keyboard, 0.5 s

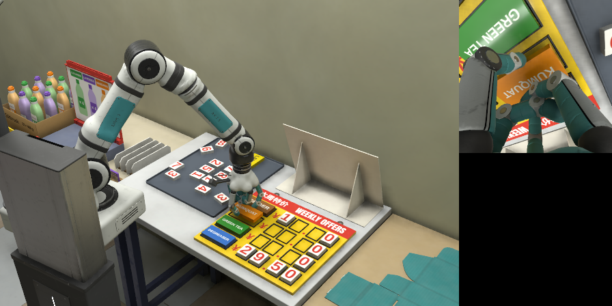R 6 1126 1498, 0 100 0, 64 0 77, 54, tips 0 -32 148, -14 4 118, 21 29 147, -22 28 147, 20 7 91. Base. Camera 1173, -2 52 85, 100 4 0

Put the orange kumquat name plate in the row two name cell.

> a1 f11 k1 x14
